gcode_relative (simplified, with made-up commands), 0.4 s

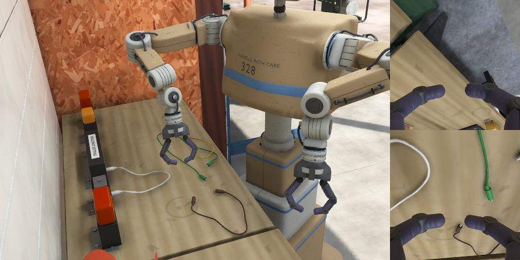R 383 -142 872, 14 27 -95, -80 60 5, 24, tips 0 -21 130, 0 20 130. L 387 342 916, 28 13 -95, -43 91 0, 24, tips 0 21 130, 0 -20 131. Base. Camera 1160 724 1631, -62 -63 -48, -69 73 -6

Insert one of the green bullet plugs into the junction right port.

T1 G91 G1 X-38.2 Y16.7 Z-11.5 A0.8 B-2.0 C15.3 S23.4
T2 G91 G1 X0.0 Y0.0 Z0.0 A0.0 B0.0 C0.0 S24.1
